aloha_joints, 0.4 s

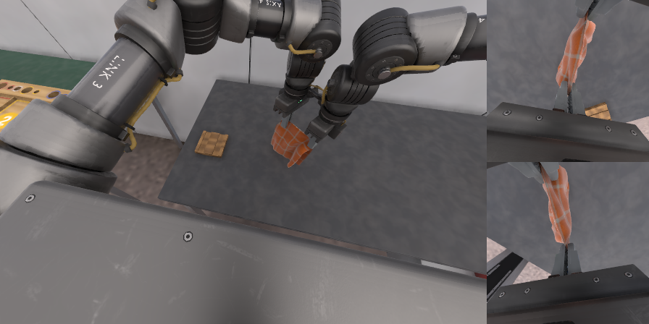R joints 111 21 -109 116 -71 12 132, 467 -140 981, 2 2 -100, 79 -61 0, 3. L joints 107 -10 -109 72 -73 24 44, 537 -48 982, -1 -1 -100, -79 62 0, 5. Torso joints 724. Base. Head 12 60. Camera 116 14 1403, 49 10 -87, 21 -98 0
[1.872, -0.176, -1.910, 1.250, -1.277, 0.414, 0.770, 0.04, 1.937, 0.364, -1.900, 2.018, -1.235, 0.208, 2.296, 0.03, 0.724, 0.000, 0.000, 0.000, 0.210, 1.048]

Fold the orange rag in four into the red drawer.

[1.933, -0.069, -1.949, 1.412, -1.220, 0.425, 1.104, 0.01, 1.960, 0.281, -1.914, 1.882, -1.227, 0.273, 1.967, 0.00, 0.723, 0.000, 0.000, 0.000, 0.210, 1.048]
